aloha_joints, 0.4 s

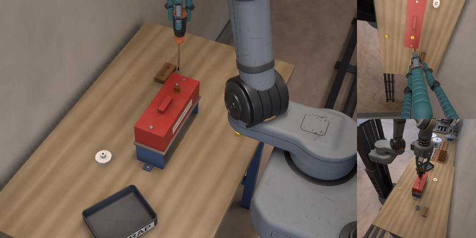R joints 1 37 13 86 -30 97 152, 483 -204 336, 0 0 -100, 63 78 0, 31. Torso joints 802. Base. Camera 70 694 1059, 28 -61 -74, -91 -42 0
[0.012, 0.639, 0.218, 1.504, -0.517, 1.697, 2.652, 0.25, 0.802, 0.000, 0.000, 0.000]

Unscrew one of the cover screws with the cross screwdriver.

[0.006, 0.651, 0.222, 1.527, -0.497, 1.660, 2.661, 0.15, 0.802, 0.000, 0.000, 0.000]
